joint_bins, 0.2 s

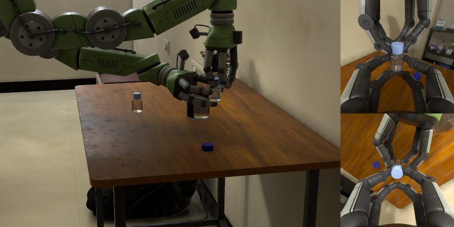R joints 1 27 53 36 114 155 64, 623 -210 153, 1 0 -100, 65 76 1, 17, tips 18 -16 145, 18 16 146, -18 4 146, -18 -5 146. L joints -25 -12 70 26 90 -36 14, 605 -192 111, 54 -82 -17, -84 -55 0, 24, tips 18 19 145, 18 -21 146, -18 -6 146, -18 3 146. Torso joints 611. Camera 215 -1587 481, 19 94 -28, 98 -20 -1

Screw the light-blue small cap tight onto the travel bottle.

129 127 126 133 122 135 148 5 128 128 128 128 128 128 128 128 128 128 128 128 128 128 128 128 128 128 128 18 128 128 128 128 128 128 128 128 128 128 128 128 128
